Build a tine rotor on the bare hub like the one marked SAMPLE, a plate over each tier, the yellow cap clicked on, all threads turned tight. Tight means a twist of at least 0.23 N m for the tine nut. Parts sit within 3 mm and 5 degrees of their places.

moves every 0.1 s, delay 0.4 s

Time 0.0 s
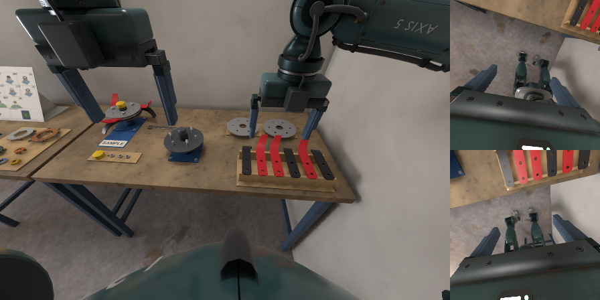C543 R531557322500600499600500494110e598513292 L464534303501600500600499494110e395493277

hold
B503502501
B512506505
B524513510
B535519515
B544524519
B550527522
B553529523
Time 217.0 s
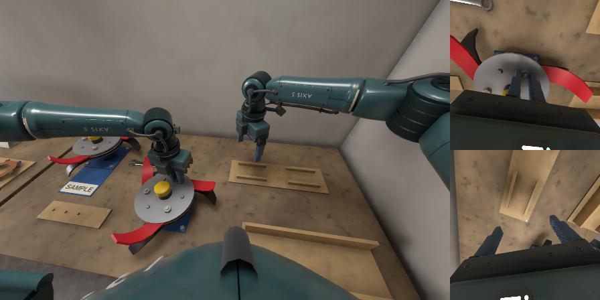C543 R520594349500600500544500410098e580530305 L461605325501600500594500465016e394533298

L500500500500501501520
hold
L500500501500501500500
hold
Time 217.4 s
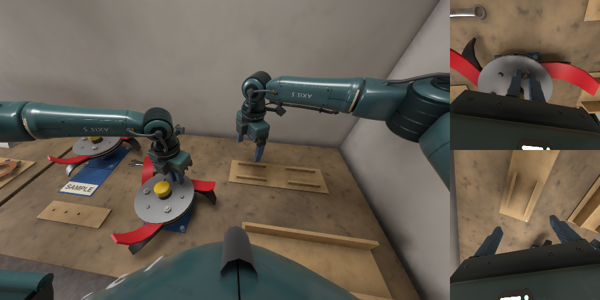C543 R520594349500600500544500410098e580530305 L461605325501600500591500458016e394533298

L500499500
L500495500
L499487500
L496476499500499500500
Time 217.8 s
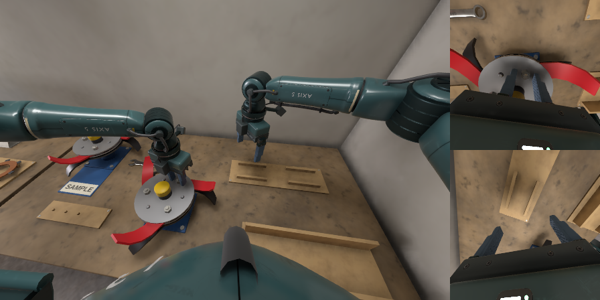C543 R520594349500600500544500410098e580530305 L461605325500600500590500457036e394533298

L490467497500498500500e491484489
L479463496500497500500
L468465494499495500500
L460474492499494500500
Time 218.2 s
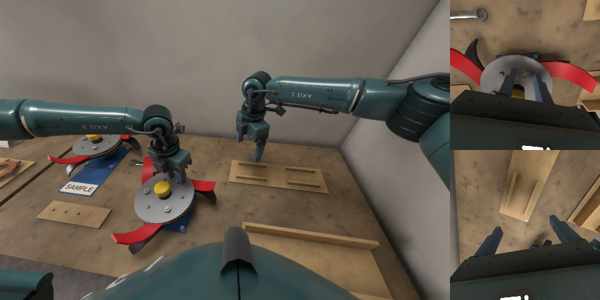C543 R520594349500600500544500410098e580530305 L461601325500600500590500457036e393530297

L456484491500493500500
L454493491500492500500
L453498491500492501500
L454500491499493501500
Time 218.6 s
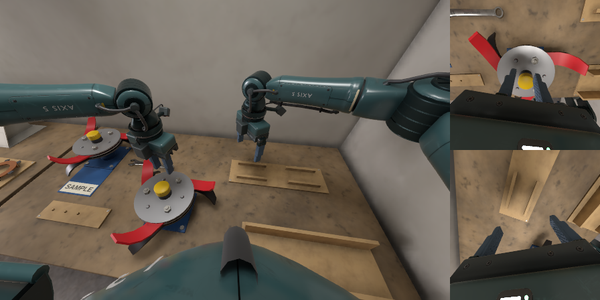C543 R520593349500600500544500410098e580530305 L450586323500600500593500462036e383526286

L454500491499493500500
L457500492500493500500
L463500493500494501500
L474500495500496501500
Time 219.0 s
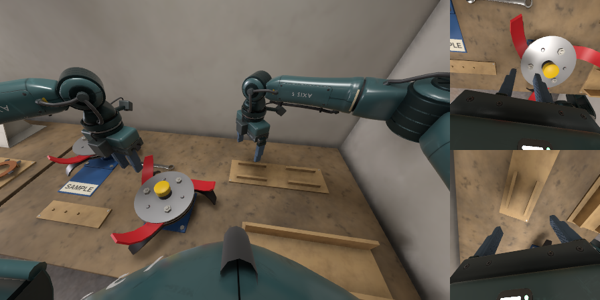C543 R520593349500600500544500410098e580530305 L430583319500600500596500473036e372531269

L484501497500497500500
L492501498
hold
hold
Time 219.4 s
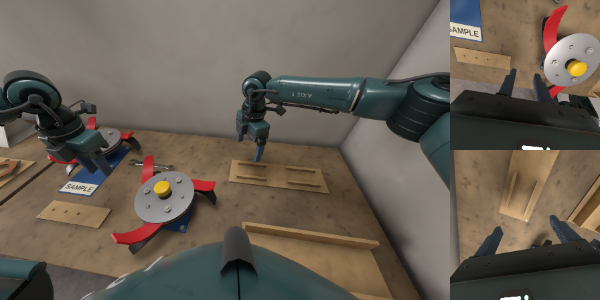C543 R520593349500600500544500410098e580530306 L413583315500600500598500482036e368536256

hold
hold
hold
hold
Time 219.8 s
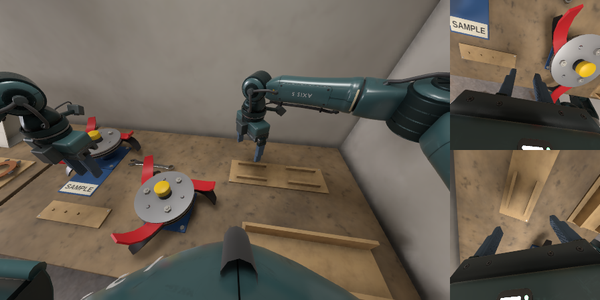C543 R520593349500600500544500410098e580530305 L410584315501600500599499484036e367536254

hold
hold
hold
hold
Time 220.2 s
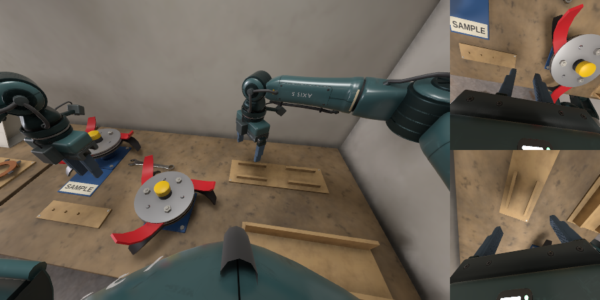C543 R520593349500600500544500410098e580530305 L410584315500600500599500484036e367536254

hold
hold
hold
hold
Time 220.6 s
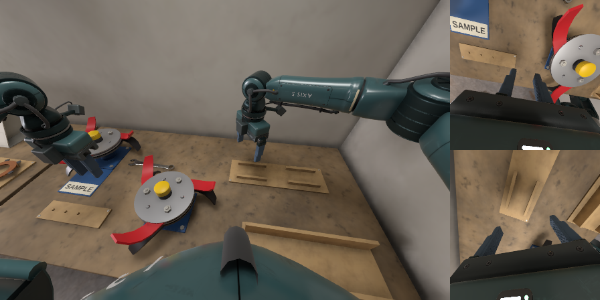C543 R520593349500600500544500410098e580530305 L410584315500600500599500484036e367536254

done
